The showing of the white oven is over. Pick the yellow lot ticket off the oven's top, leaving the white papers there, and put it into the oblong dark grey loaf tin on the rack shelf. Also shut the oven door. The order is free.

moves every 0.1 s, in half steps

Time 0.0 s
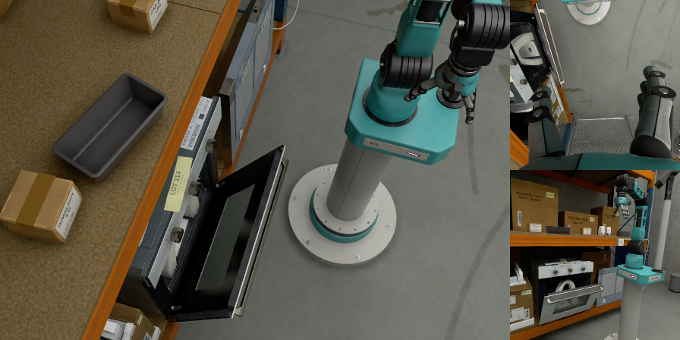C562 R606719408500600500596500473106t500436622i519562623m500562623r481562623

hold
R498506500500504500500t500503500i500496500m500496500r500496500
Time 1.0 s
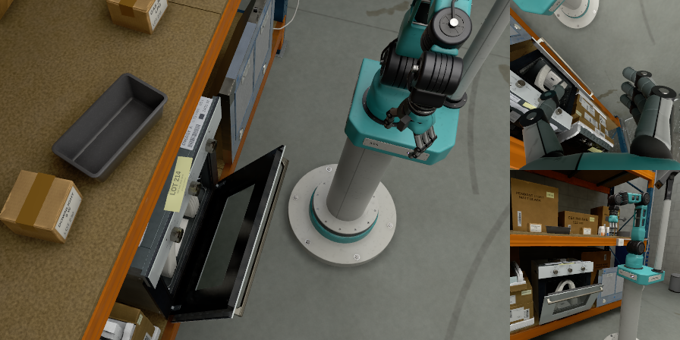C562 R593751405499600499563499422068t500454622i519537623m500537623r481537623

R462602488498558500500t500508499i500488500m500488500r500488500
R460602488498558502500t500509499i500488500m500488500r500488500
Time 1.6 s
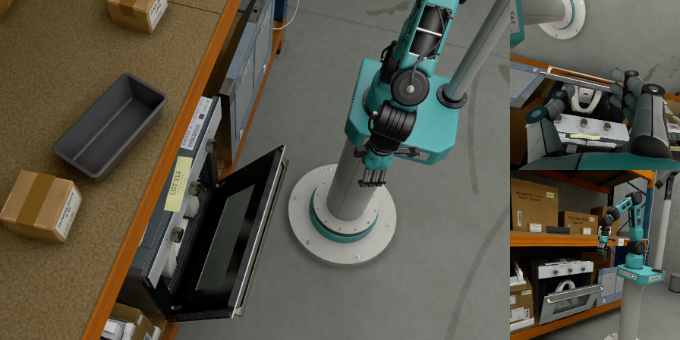C562 R579786402495600500502500400041t500469622i519525623m500525623r481525623

R458608488497554509500t500508499i500495499m500495499r500495499
R458610488497552509500t500501500i500499500m500499500r500499500
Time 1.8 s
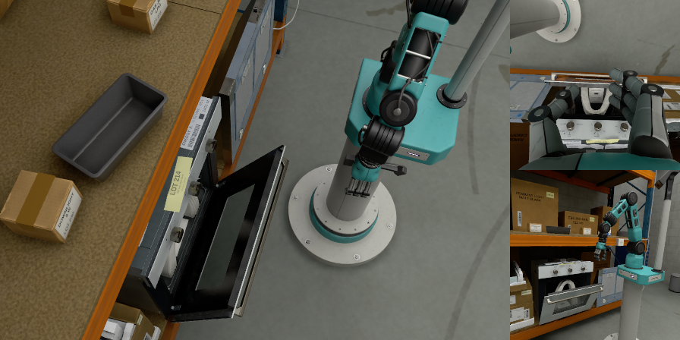C562 R575798400492600500481499402035t500473622i519523623m500523623r481523623

R458610488497550509500t500502500
R458610488498550511500t500502500
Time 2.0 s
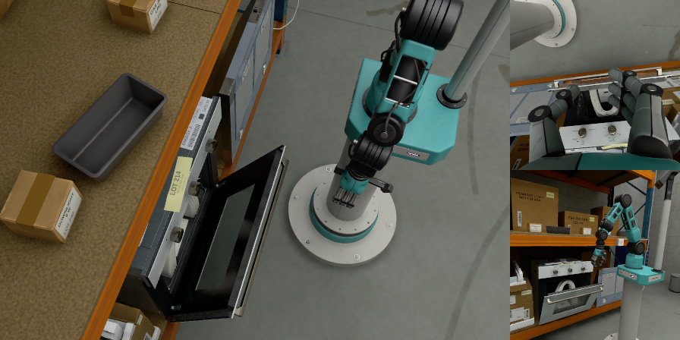C562 R571808399490599501467497406035t500473622i519523623m500523623r481523623

R458610488496548513500t500502500
R458610488496546513500
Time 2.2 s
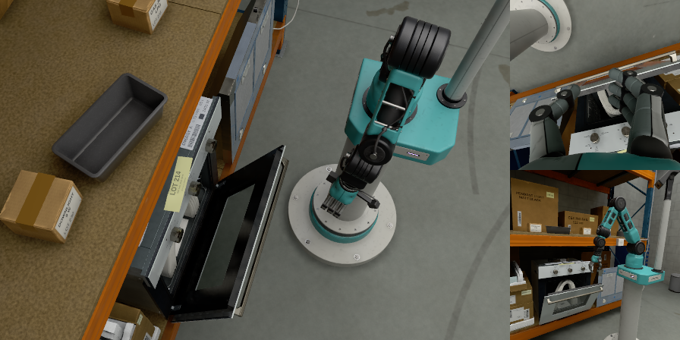C562 R566820398485599502450494413034t500474622i519523623m500523623r481523623

R458610488496544511500
R457610487494544513500
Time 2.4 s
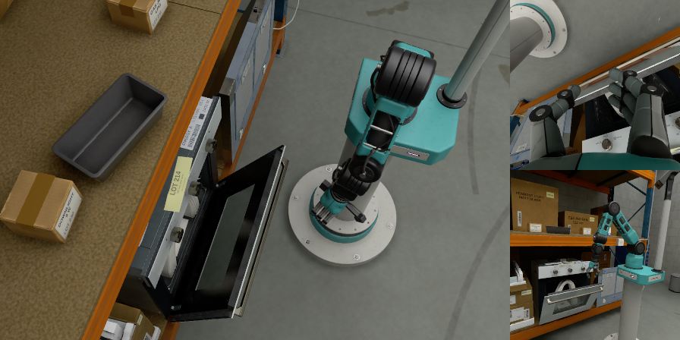C562 R560836397481598504433490426034t500474622i519523623m500523623r481523623

R458610488492544513500
R458610488492544513500
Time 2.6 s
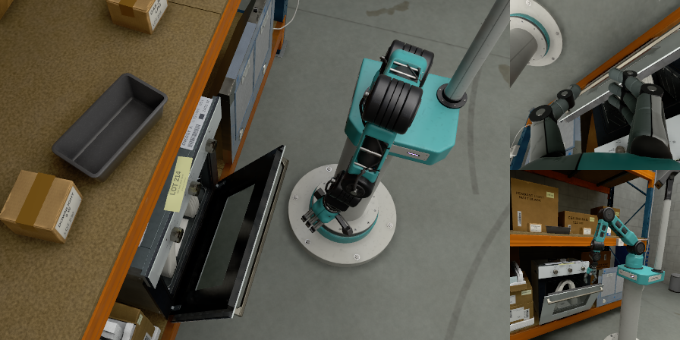C562 R555848395476597505422484439034t500475622i519523623m500523623r481523623

R458610488492544513500
R460610488492542513500
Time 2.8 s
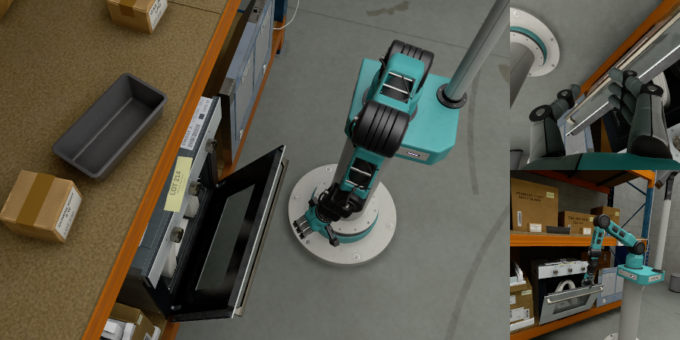C562 R550861394472596506414478453034t500475622i519523623m500523623r481523623

R458612488490544514500
R458610488488544514500
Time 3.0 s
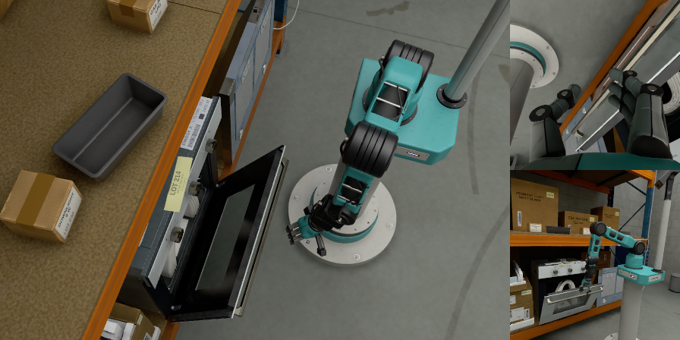C562 R546873393469595508409472469034t500475622i519523623m500523623r481523623

R455612487488546514500
R458608488486546512500
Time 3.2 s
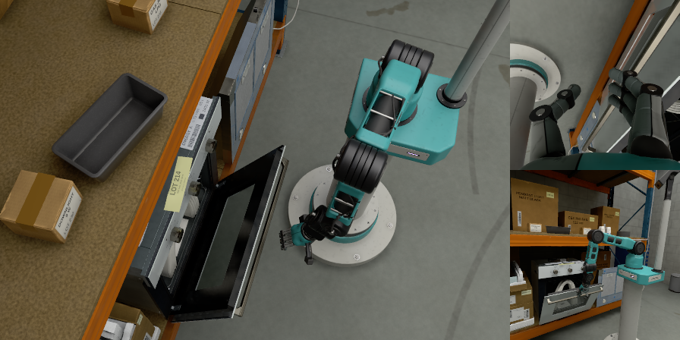C562 R541885391465593509407467487034t500475622i519523623m500523623r481523623

R458608488486546512500
R462596490486542512500
